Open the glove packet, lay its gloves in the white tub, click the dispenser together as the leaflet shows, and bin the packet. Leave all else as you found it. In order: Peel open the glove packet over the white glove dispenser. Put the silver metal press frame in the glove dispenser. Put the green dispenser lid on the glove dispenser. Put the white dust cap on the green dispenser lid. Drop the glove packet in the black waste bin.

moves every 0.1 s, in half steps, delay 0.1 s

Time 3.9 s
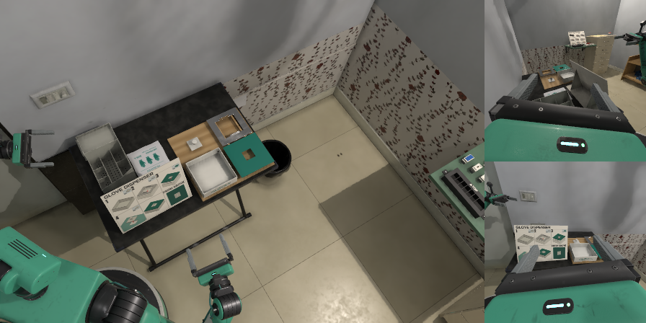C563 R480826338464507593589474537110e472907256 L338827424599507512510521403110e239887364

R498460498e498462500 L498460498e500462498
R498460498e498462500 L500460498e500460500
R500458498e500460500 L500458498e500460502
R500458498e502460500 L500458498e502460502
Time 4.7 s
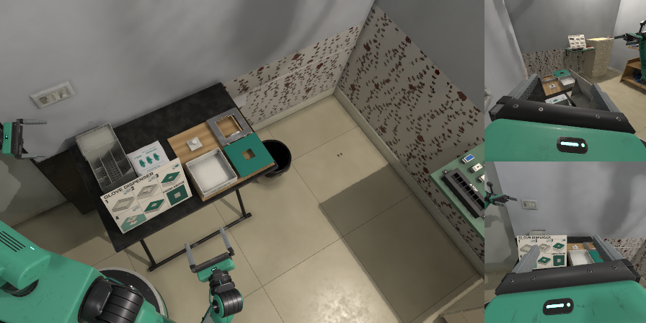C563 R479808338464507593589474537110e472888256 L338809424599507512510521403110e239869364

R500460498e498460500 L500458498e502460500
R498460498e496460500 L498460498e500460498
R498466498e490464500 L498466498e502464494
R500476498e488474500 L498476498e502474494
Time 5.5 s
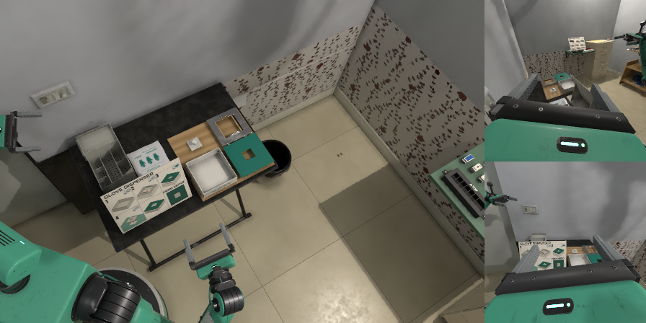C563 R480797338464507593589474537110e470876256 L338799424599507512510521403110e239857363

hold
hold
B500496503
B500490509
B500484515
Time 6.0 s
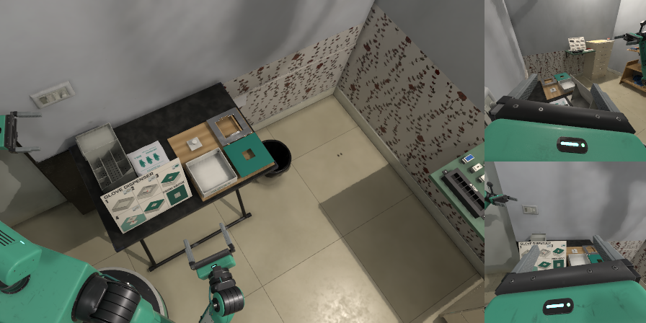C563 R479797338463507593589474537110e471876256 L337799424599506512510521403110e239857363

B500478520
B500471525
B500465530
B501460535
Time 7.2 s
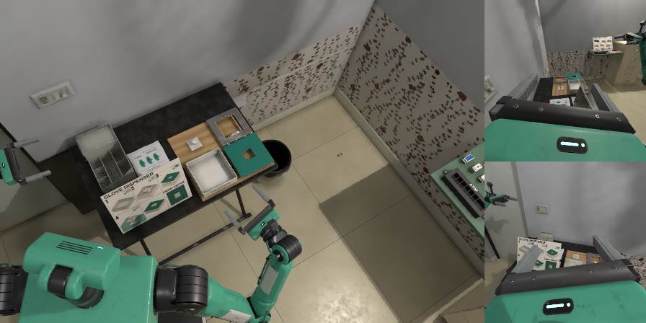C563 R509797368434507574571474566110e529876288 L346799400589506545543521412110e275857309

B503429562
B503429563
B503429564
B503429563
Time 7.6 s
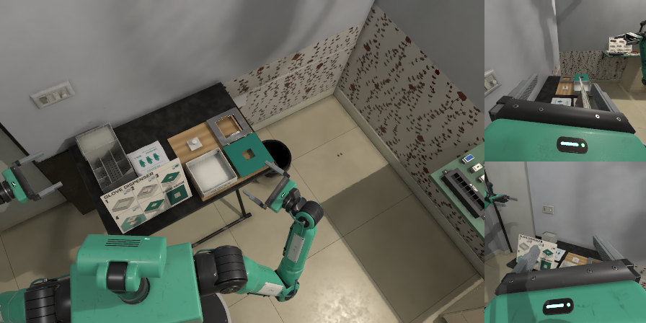C563 R521797389421507560557474578110e555876314 L355799388578507562559522422110e303857285

L500498498 B503430562
B503432561
B503434559
B502436556
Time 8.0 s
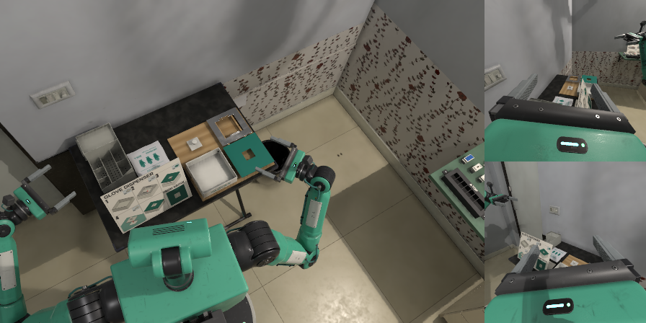C563 R528797411410507544541474588110e576876345 L365798379565507576573522435110e333857268

B502440553
B502444550
B501448546
B501452542
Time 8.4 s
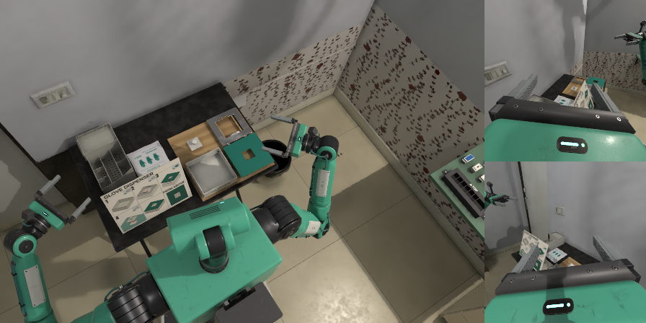C563 R531797431404507528526474593110e589876373 L376798372552507585583522448110e363857257

B501457538
B501463533
B500469528
B500475523
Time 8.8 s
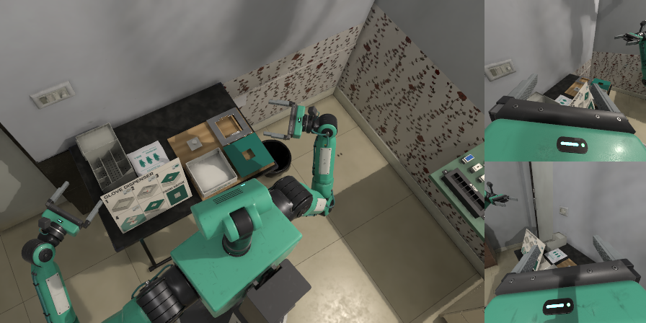C563 R531797446402507517514474596110e595876395 L384798369541507591588522458110e384857253

B500481517
B500487511
B500493506
hold
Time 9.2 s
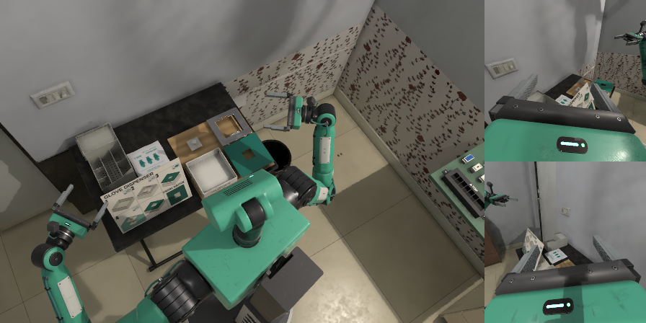C563 R530797453401507511509474596110e597876406 L388798368536507593591522463110e395857252

hold
hold
hold
hold
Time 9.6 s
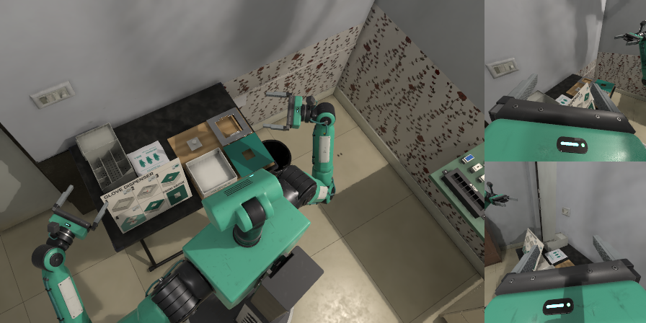C563 R529797453401507511509474596110e597876406 L387799367536507593591521464110e395857252

R488508500500498498500
R470516499500496494492
R448530498498494488500
R428544498499492482494
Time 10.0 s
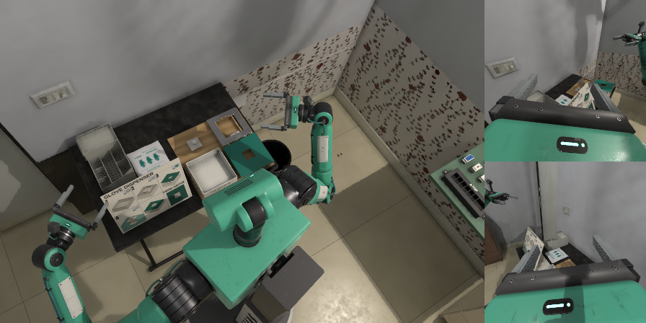C563 R526799453401509509507474596102e597876407 L388798367536507593591522464110e395857252

R418550499499490480500
R414552499499490480494
R412554499499490480500
R412554499501490480494
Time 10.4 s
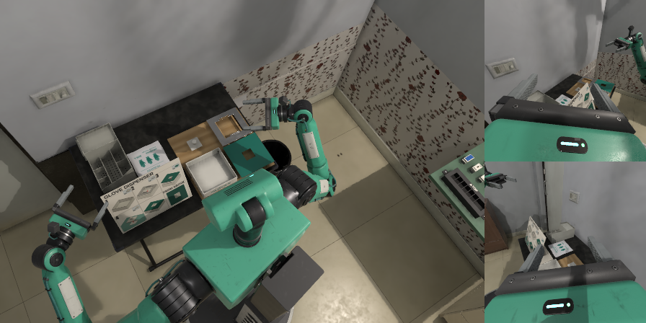C563 R508810453403524502496475597090e598873412 L387798367536507593591521464110e395857252

R414554499501490480500
R414552499499490480494e474478561
R412552499499490478500e460480565
R412552501499488478494e450482564
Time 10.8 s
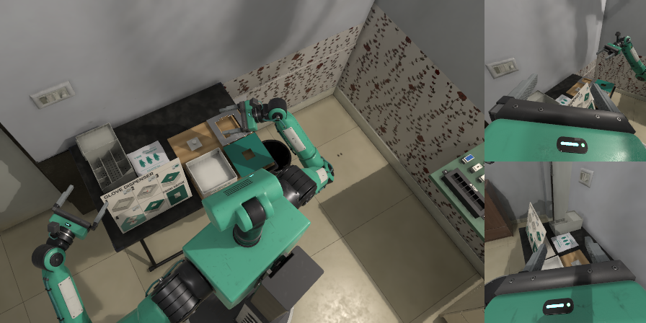C563 R488823452408539494484477596078e595869423 L387798367536507593591521464110e395857252

R414552499499488480500e440486558
R414552499499490480494e432490552
R412552499499490480500e420492545
R412552499499490480494e413494539
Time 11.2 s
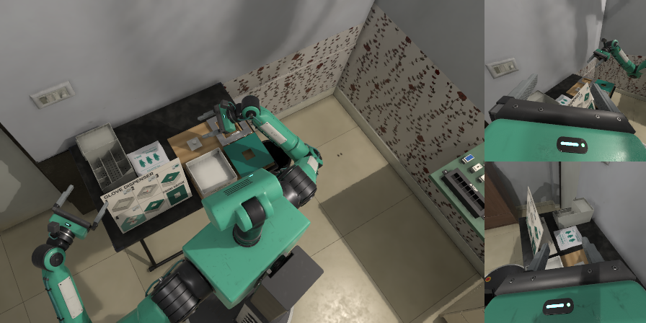C563 R469835452416553486473481594066e582865436 L387799367536507593591521464110e395857252

R414552499499490480500e409496533
R414552499499490480494e405494529
R412550499499490480500e403492523
R412550499501488480493e401488517
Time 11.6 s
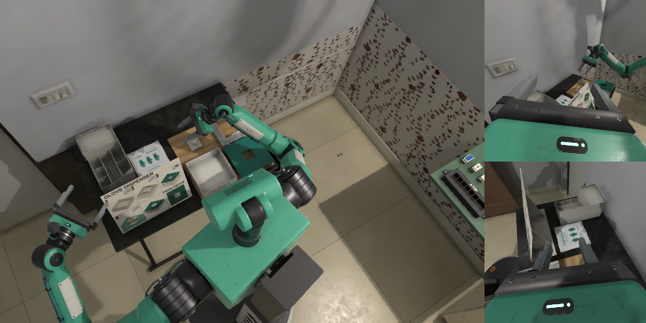C563 R449848452427565480463487592054e563865443 L387799367536507593591521464110e395857252

R414552499501488478500e402486513
R414550499499490480495
R416550499499490480500
R422552497499490482497
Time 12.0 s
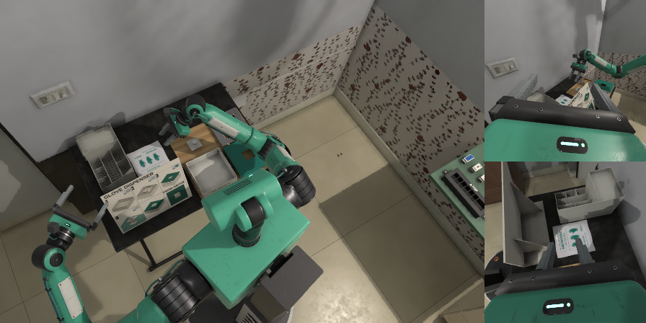C563 R430860452440576474453494588042e542862446 L387799367536507593591521464110e395857252

R434556494500494488500
R448560490500496492500
R462564487e465512475
R471568485
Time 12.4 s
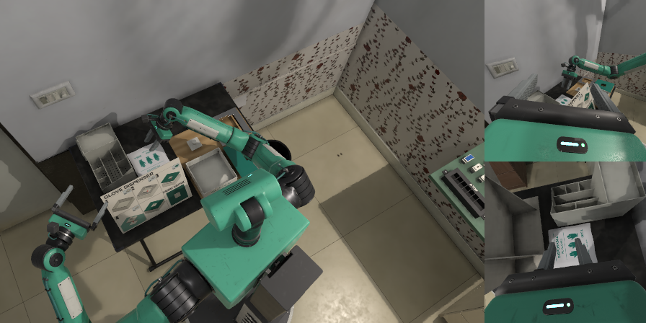C563 R415873451451582470448500585039e527859445 L387799367536506593591521464110e395857251

R475570481
R475568483502502500497
R475566483
R478560485
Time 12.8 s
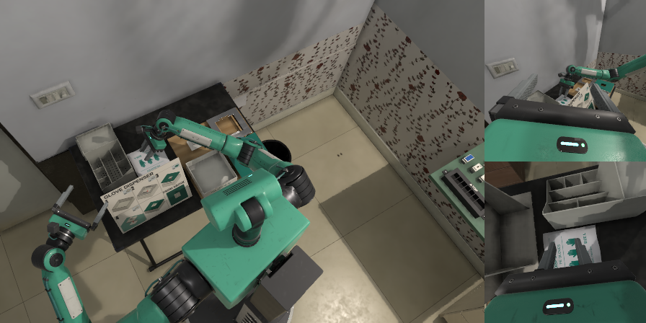C563 R408889447451582470448500585036e523863439 L387799367536507593591521464110e395857251

R484544489
R492526494
R498510496
Re492504492
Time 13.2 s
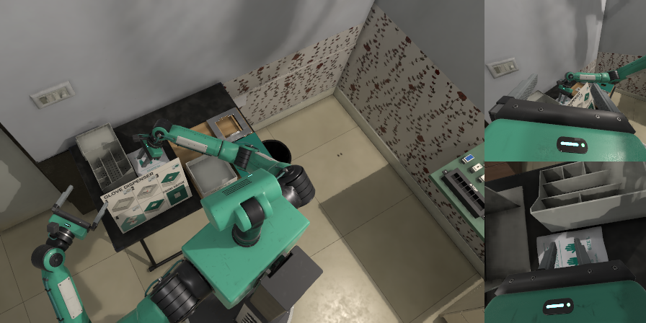C563 R404899445451582471448500586036e520864435 L387799367536506593591521464110e395857251

hold
R502498500
hold
hold
R504496500
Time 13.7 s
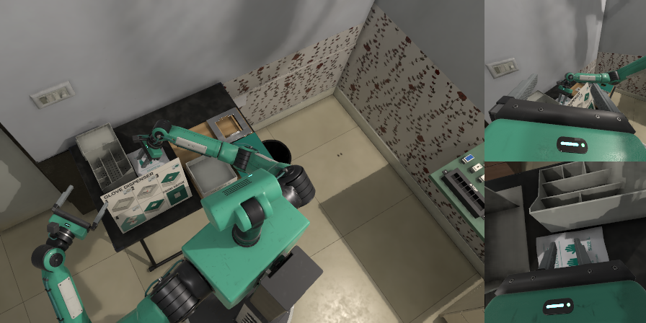C563 R404900445451582471448500586036e520865434 L387799367536506593591521464110e395857251

hold
hold
R504498500
hold
hold
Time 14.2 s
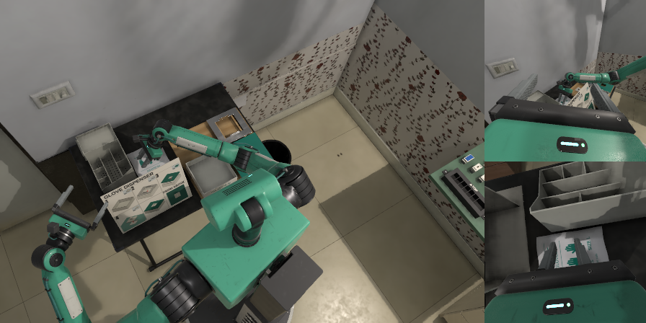C563 R404899445451582471448500586036e520865435 L387799367536506593591521464110e395857251

R502500500
R502504502
R502508502
R502508504
R502508504
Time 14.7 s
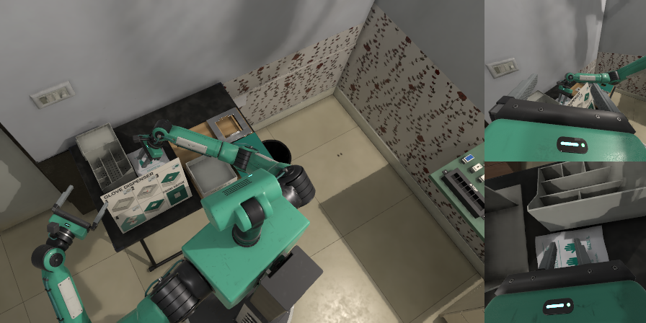C563 R404901445451582471448500586036e520865434 L387799367536506593591521464110e395857251

R502506504
R502508502
R502508500
R504508500
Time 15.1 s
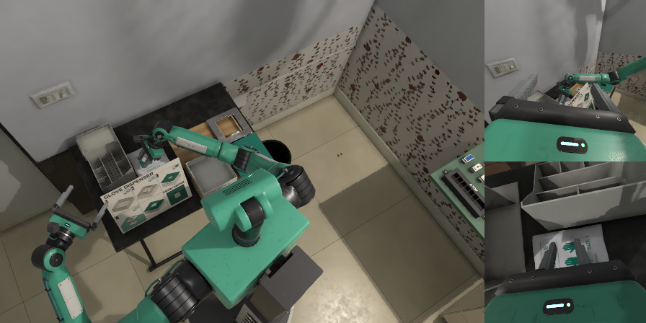C563 R404903446451582471448500586036e520865434 L387799367536506593591521464110e395857251

R504508500
R502508500
R502508498
R502508500
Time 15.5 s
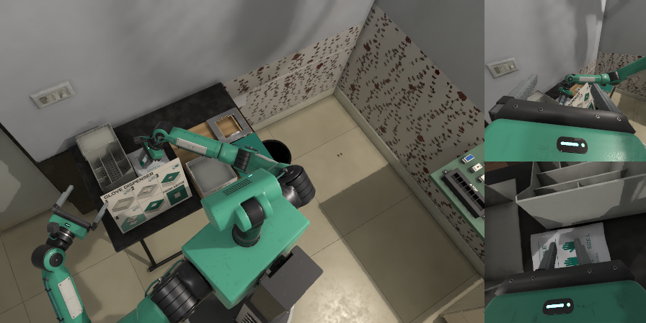C563 R404905446451582471448500586036e520866434 L387799367536506593591521464110e395857251

R502510500
R502508500
R502508500
R502508500
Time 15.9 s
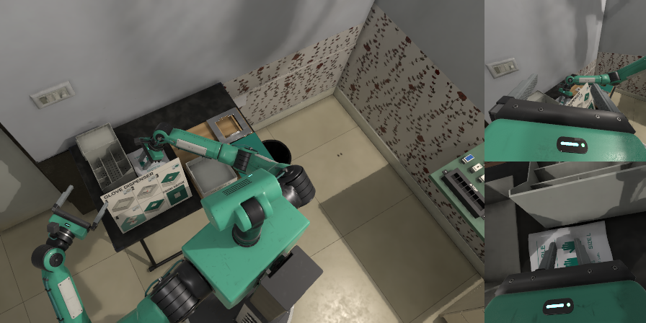C563 R404907446451582471448500586036e520866433 L387799367536506593591521464110e395857251

R502508500
R502498500
hold
hold
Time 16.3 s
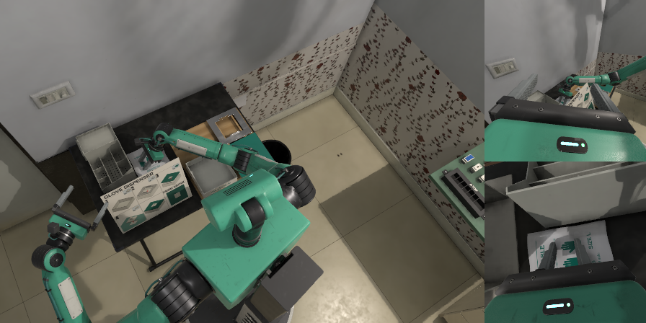C563 R404908446451582471448499586036e520866433 L387798367536506593591522464110e395857251

hold
hold
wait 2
R504502498
R504504498498500500500
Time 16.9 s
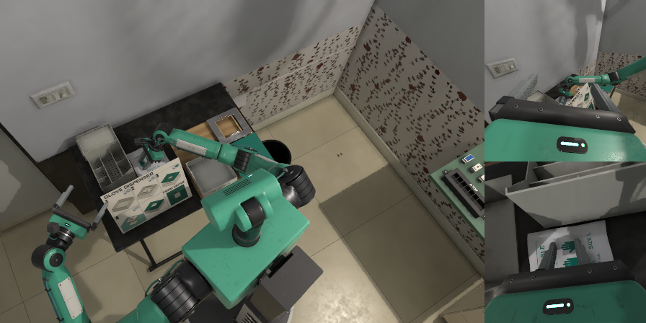C563 R404908446451582471448500586036e519866433 L387799367536506593591521464110e395857251

hold
R502504500500500500500
hold
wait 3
R502504498500500500490
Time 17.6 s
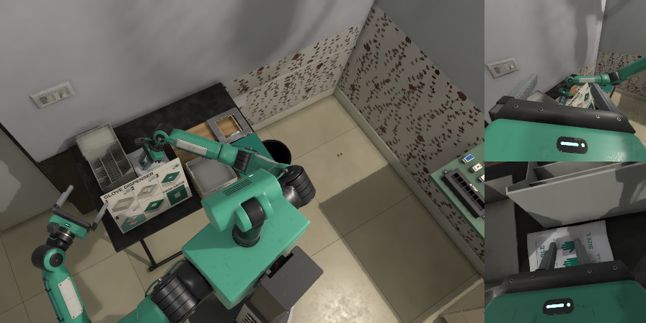C563 R404908446451582471448500586036e520866433 L387799367536506593591521464110e395857252

R502504498500500500490
R502504500500500498490
R502504500500500498490
R502504498500500500491
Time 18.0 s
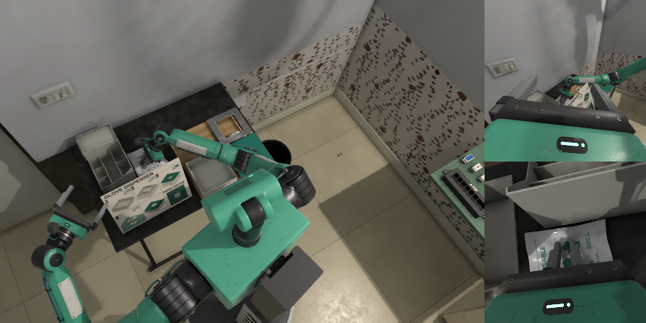C563 R404908446451582471448500585017e520866433 L387799367536506593591521464110e395857252

R504504498500500500492
R504504500500500500495
hold
hold
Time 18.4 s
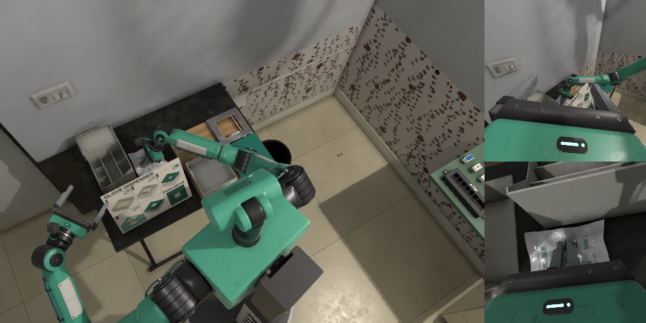C563 R404908446450582471448499585002e520866433 L387798367536506593591521464110e395857252

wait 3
R504498500
R504490500
R504470500500502498500
R504448500
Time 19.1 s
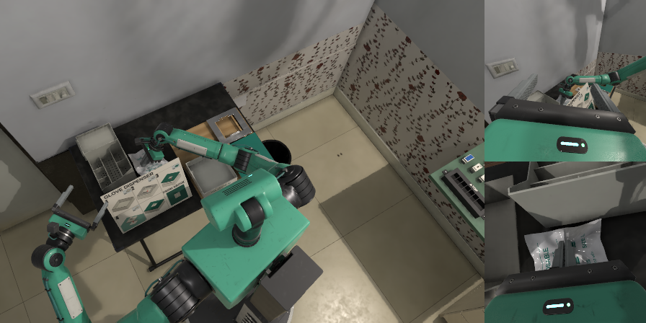C563 R404907446451582471448500586002e520866433 L387799367536507593591521464110e395857252

R504428500
R502416498
R502408500e485478518
R504408500498498500500e483476517
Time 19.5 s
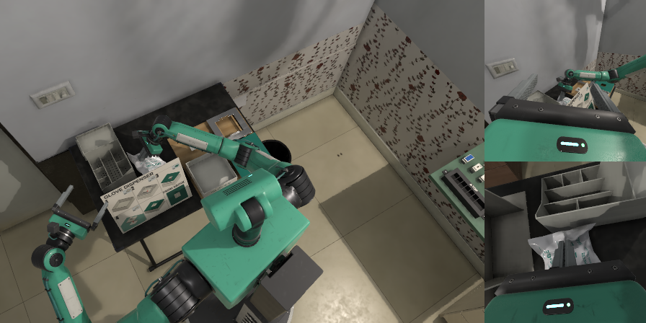C563 R404891446451582471449500586002e520863437 L387798367536506593591521464110e395857251

R504412500e483474519
R502420500e483474517
R502442500
R504464500
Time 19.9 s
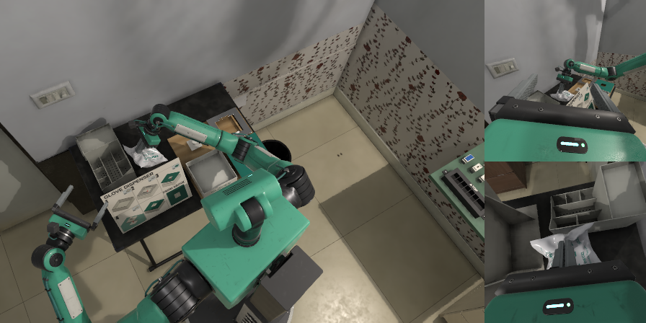C563 R404873446451582470449500586002e517858441 L387798367536506593591521464110e395857251

R504482500
hold
hold
hold
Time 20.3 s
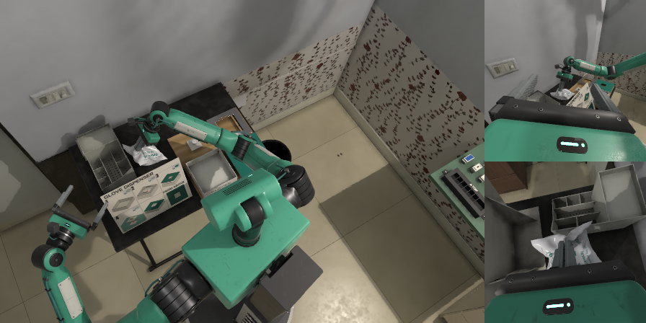C563 R405870446451582470449501586002e517856443 L387799367536506593591521464110e395857251

R502498498
hold
R502498498
R502498498
hold
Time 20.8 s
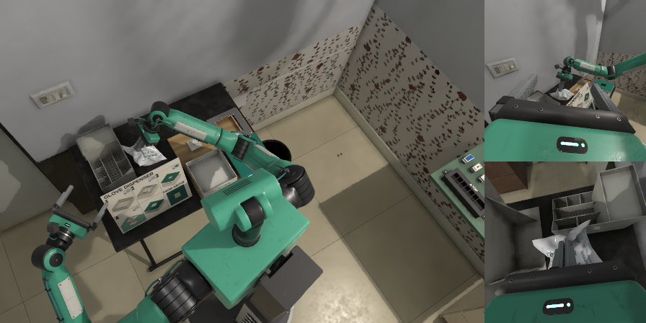C563 R404870446451582470449501586002e517856442 L387799367536506593591521464110e395857251

hold
hold
hold
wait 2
B499498500
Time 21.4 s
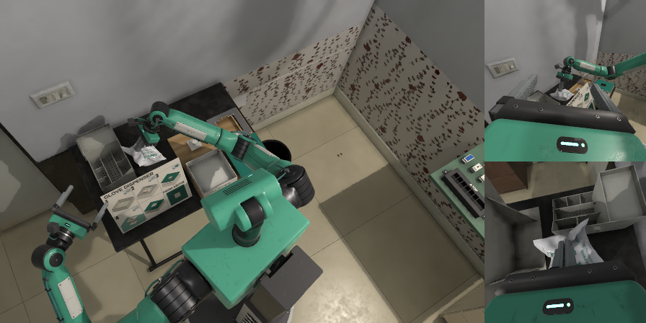C563 R404870446451582470448501586002e517856442 L387799367536506593591521464110e395857251

B497493500
B495486500
B492478500
B488470499
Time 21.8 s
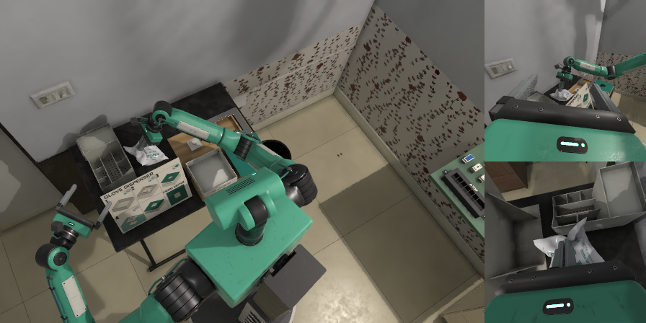C563 R408870448451582470448501586002e520856444 L391799369536506593591521464110e398857253

B486464499
B484458499
B482452499
B479447499
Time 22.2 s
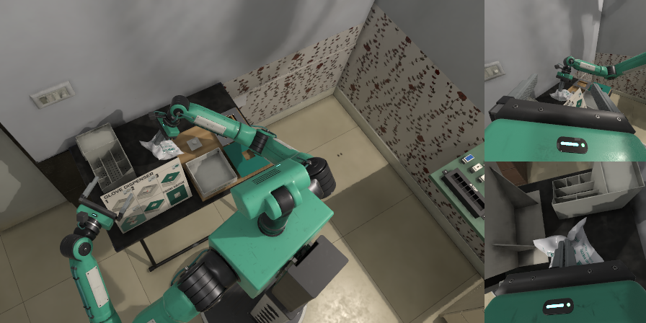C563 R426870455451582470449501586002e536856450 L408799376536506593591521463110e414856260

B478444499
B477440499
B476437499
B475436499
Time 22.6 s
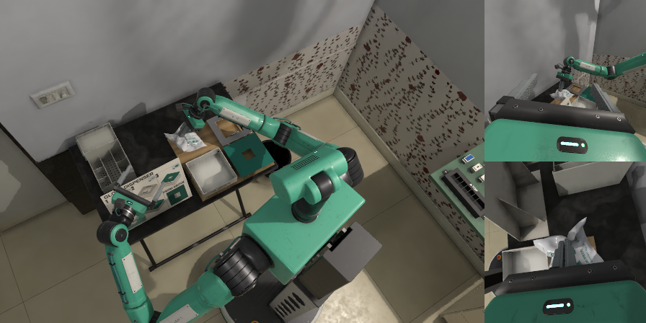C563 R452870466451582470449501586002e561856460 L434799387536506593590521463110e438857270

B475436499
B475436499
B475436499
B476439499
